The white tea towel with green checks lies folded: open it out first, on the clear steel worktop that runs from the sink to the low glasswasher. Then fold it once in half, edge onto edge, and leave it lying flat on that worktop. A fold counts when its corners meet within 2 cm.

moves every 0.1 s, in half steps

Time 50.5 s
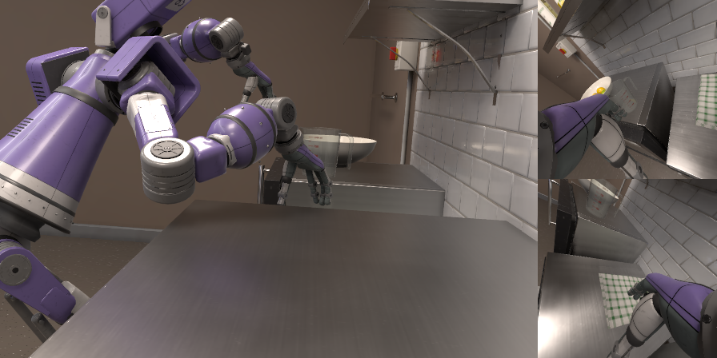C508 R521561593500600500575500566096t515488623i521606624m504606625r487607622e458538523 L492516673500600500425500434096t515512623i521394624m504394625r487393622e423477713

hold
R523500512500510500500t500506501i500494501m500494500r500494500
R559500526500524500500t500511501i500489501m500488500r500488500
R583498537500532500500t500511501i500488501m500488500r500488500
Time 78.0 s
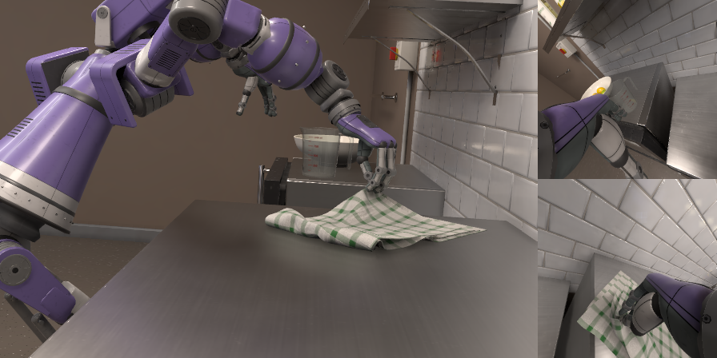C508 R553542543505600495579493439000t512544621i523552625m504555625r487548621e468467530 L492516673500600500425500434096t515512623i521394624m504394625r487393622e423477713

R524488468503506502500
R548474436504514505500
R556470424504518505500
R553470420504518505500
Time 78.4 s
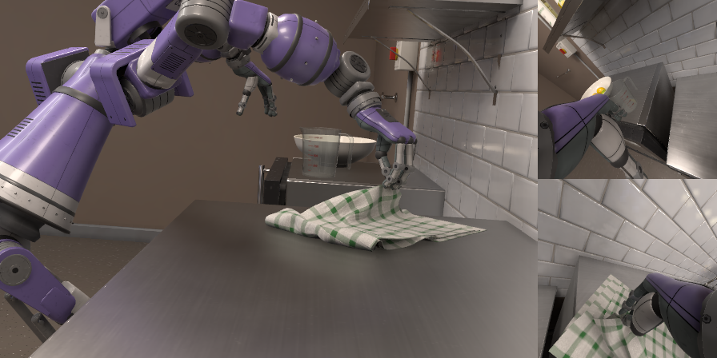C508 R561538532502600498573497432000t512544621i523552625m504555625r487548621e472470530 L492516673500600500425500434096t515512623i521394624m504394625r487393622e423477713

R544468419505518503500
R536466414503518502500
R522464410500518500500
R511464406498518499500t506525488
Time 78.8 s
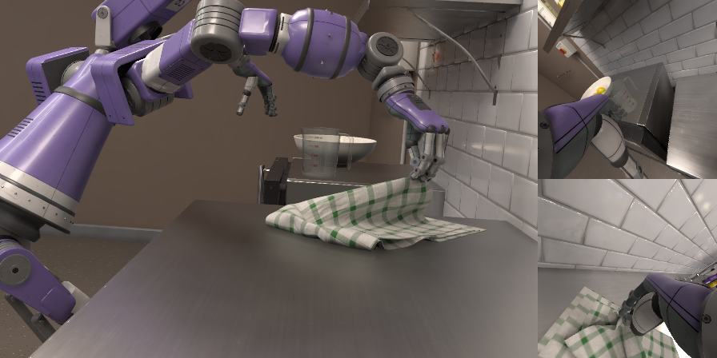C508 R569531514500600501564501423000t512544621i523552625m504555625r487548621e477475531 L492516673500600500425500434096t515512623i521394624m504394625r487393622e423477713

R500466408498518499500
R492468409497518498500
R484470406496520495500i496481491m501488494r500499500
R475474407494520494500t506525487
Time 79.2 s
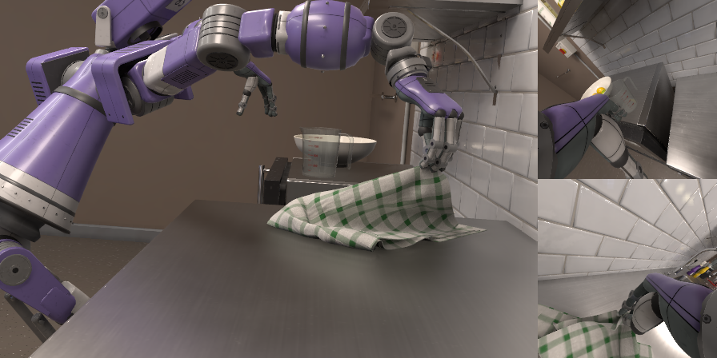C508 R568524494501600500553499415000t512545622i523553625m504555626r487548621e480478531 L492516673500600500425500434096t515512623i521394624m504394625r487393622e423477713

R468476410492520493500
R463480414494520491500i497480491
R456482415492522490500
R450486416492524490500
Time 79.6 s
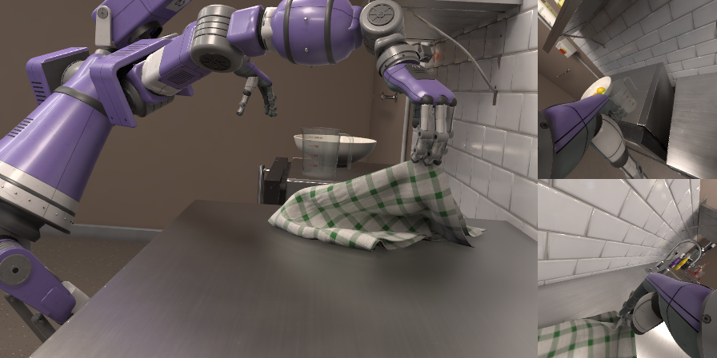C508 R560519475507600494539492408000t512544622i522552626m503555626r487547621e477479529 L492516673500600500425500434096t515512623i521394624m504394625r487393622e423477713

R444490419491524492500
R439494423491524492500t507526486
R437498431494524494500i498480490
R431500432496526495500
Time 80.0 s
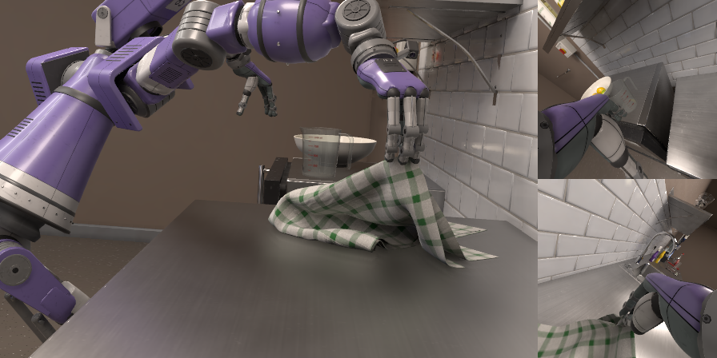C508 R549518460511599488524486404000t512544622i521552626m503555626r487547621e470478525 L492516673500600500425500434096t515512623i521394624m504394625r487393622e423477713

R426504434498526496500e474492489
R424506440498526499500e476494490
R420510447502528501500
R416514453504528500500
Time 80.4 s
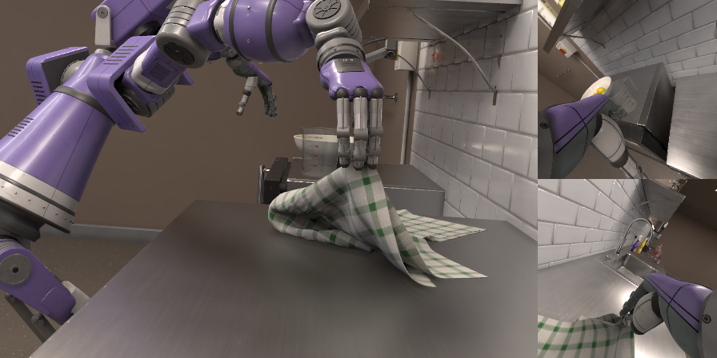C508 R530519444510598485501485401000t511544622i521553626m503555626r487547621e464478522 L492516673500600500425500434096t515512623i521394624m504394625r487393622e423477713

R413518459504530500500
R413520466504530500500
R413524473508530502500
R410526475511530505500
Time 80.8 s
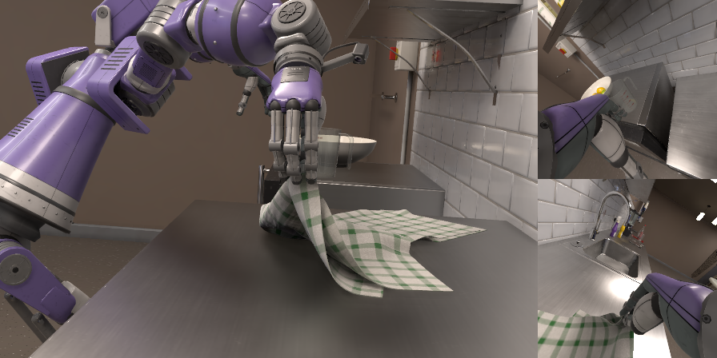C508 R511524437507599487480489403000t511544622i521553626m503555626r487547621e457478519 L492516673500600500425500434096t515512623i521394624m504394625r487393622e423477713

R408530482513530506500
R410532490513530506500
R411536500511530505500
R412540505509530505500
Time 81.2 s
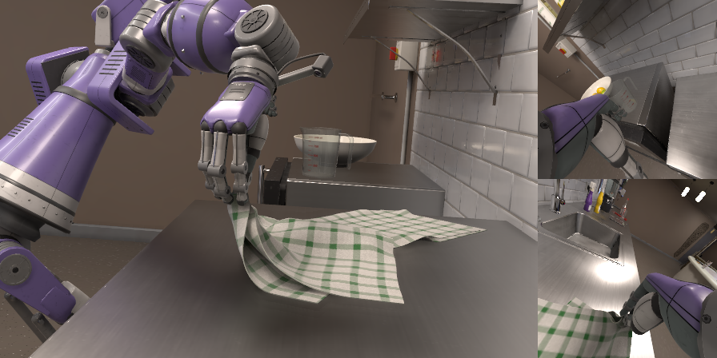C508 R494530434503600495461496408000t512545622i521553626m503555626r487547621e450480517 L492516673500600500425500434096t515512623i521394624m504394625r487393622e423477713

R413544512507530504500e456490495
R416546519505530503500
R418546523504528500500
R425544520504526500500
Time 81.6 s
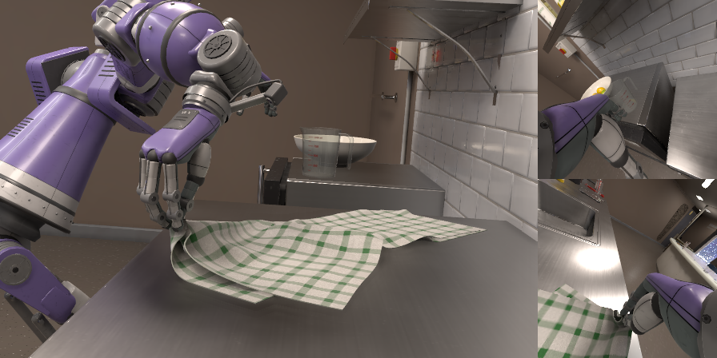C508 R473541438500600499440499420000t512545622i521553626m503555626r487547621e439478516 L492516673500600500425500434096t515512623i521394624m504394625r487393622e423477713

R452528513503518502500
R485508505
hold
hold
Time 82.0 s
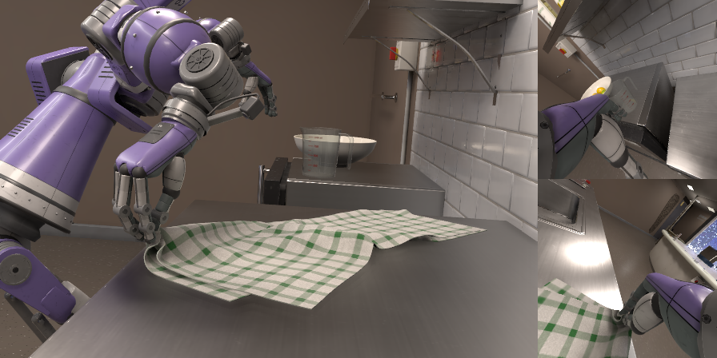C508 R466545440500600500433500425000t512545622i521553626m503555626r487547621e436478516 L492516673500600500425500434096t515512623i521394624m504394625r487393622e423477713

hold
hold
R497502501
R479508511500510500500
R459516522500520500500
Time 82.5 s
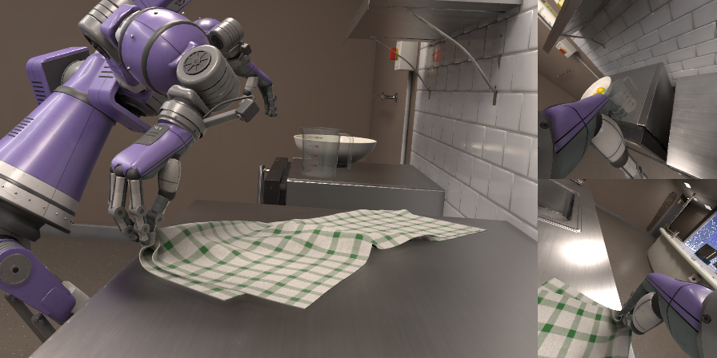C508 R463546442500600500430500429000t512545622i521553626m503554626r487547621e435478516 L492516673500600500425500434096t515512623i521394624m504394625r487393622e423477713

R448518527500524500500
R449518530500524500500
R452516532500524500500
R457514532500522500500e485480510
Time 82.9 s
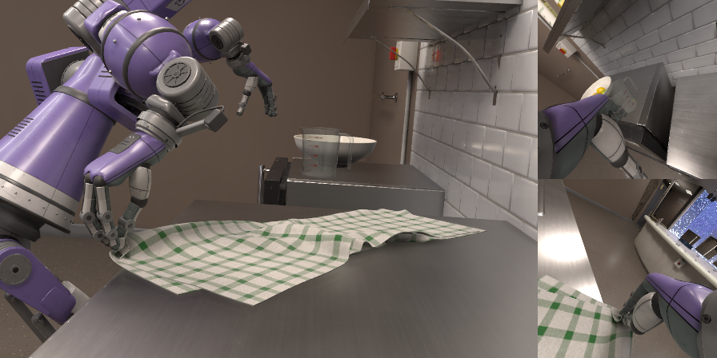C508 R454550448500600500419500441000t512545622i521553626m503554626r487547621e428475517 L492516673500600500425500434096t515512623i521394624m504394625r487393622e423477713

R461512533500522500500e497472512
R464510532502522501500e502472513
R477506519502512501500e500484507
R491504506500504500500e501494503
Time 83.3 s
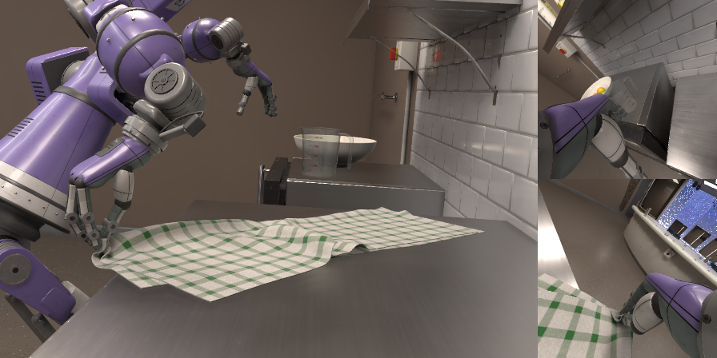C508 R447552454500600500412500452000t512545622i521553626m503554626r487547621e428470519 L492516673500600500425500434096t515512623i521394624m504394625r487393622e423477713

hold
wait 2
Rt507525488i498480491m501489495
Rt505513494i499490495m501496497r500506501
Rt503494501i499505499m501507499r499514501
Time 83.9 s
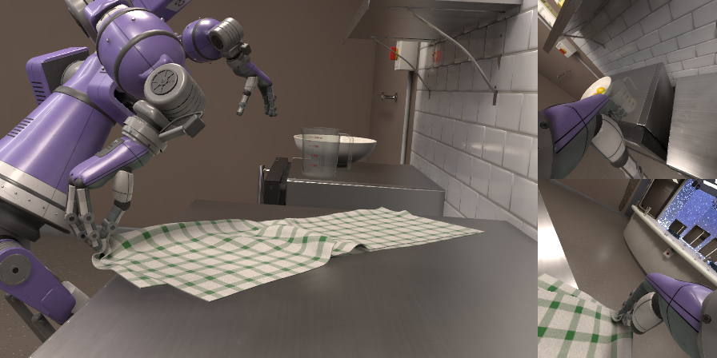C508 R447552454500600500412500452000t512545622i522554626m503555625r487550622e428470519 L492516673500600500425500434096t515512623i521394624m504394625r487393622e423477713

Rt503483502i499514500m501512499r500517501
Rt504480503i499513499m501512500r501511499
Rt502485502i500510500m500508501r501508499
Rt500494501i500503500m500503501
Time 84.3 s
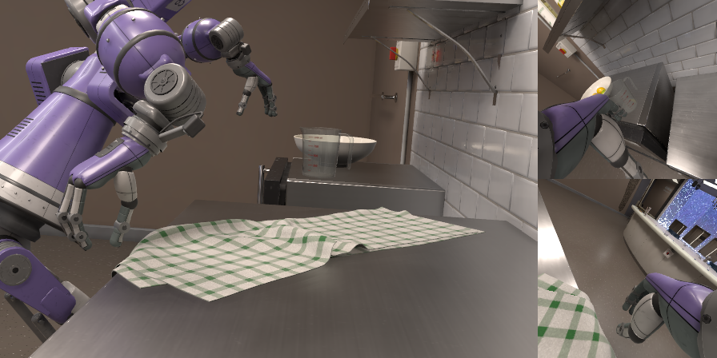C508 R447552454500600500412500452026t516526624i521567625m504567625r488565621e428470519 L492516673500600500425500434096t515512623i521394624m504394625r487393622e423477713

Rt499499500
R500490500t499498500i500502500m500503500r500505500
R502460501t500492500i500508500m500508500r500509500e511472513
R511436505500496500500t500497500i500503500m500503500r500504500e527448528
